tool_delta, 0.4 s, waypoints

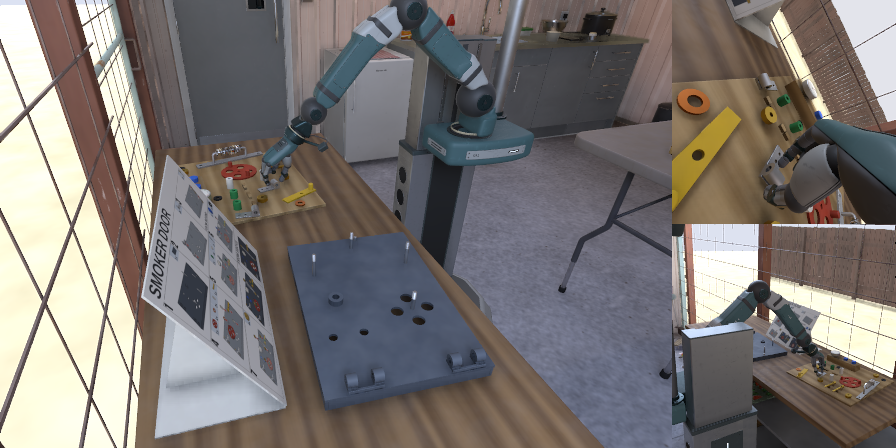R -176 545 1112, -15 96 23, -84 0 -55, 17, tips 15 25 124, 15 69 126, 7 44 74. Base. Camera 581, 1 53 85, 100 -1 0

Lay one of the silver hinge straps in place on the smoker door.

R502500508500500500501t500500500i500500500 B500500500
